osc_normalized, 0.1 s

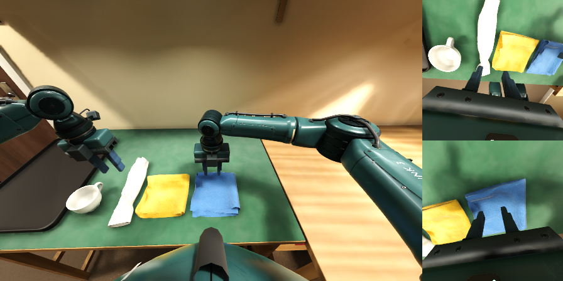R 450 -4 881, 0 -2 -100, 0 -100 2, 37. L 392 293 973, 0 -16 -99, -1 -99 16, 43. Base. Head 0 40. Camera 114 0 1310, 77 0 -64, 0 -100 0

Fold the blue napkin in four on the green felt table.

[-0.039, -0.085, -0.013, 0.027, -0.013, 0.002, 0.22, 0.000, 0.000, 0.000, 0.000, 0.000, 0.000, 0.22, 0.000, 0.000, 0.000, 0.000, 0.000]
